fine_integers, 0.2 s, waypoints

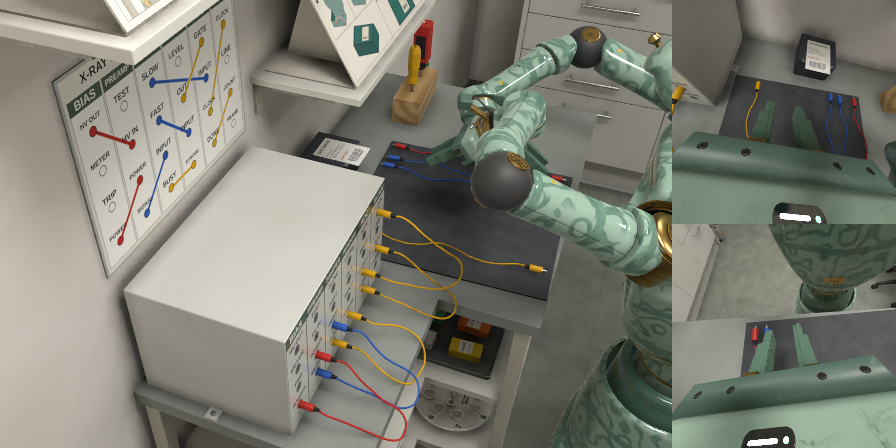R 413 -76 931, -72 -27 -64, -35 94 0, 26. L 572 148 1028, 75 14 -64, 18 -98 -1, 26. Base. Camera 65 1293 1891, 42 -64 -65, -84 -55 0
41340,-7640,93136,4109,-22365,1888,2572,57201,14794,102826,-27635,-2365,-12843,2633,0,0,0

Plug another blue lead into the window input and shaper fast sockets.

40731,-7005,91049,2663,-22489,1184,2572,57190,14787,102820,-27632,-2367,-12840,2633,-1,-17,0
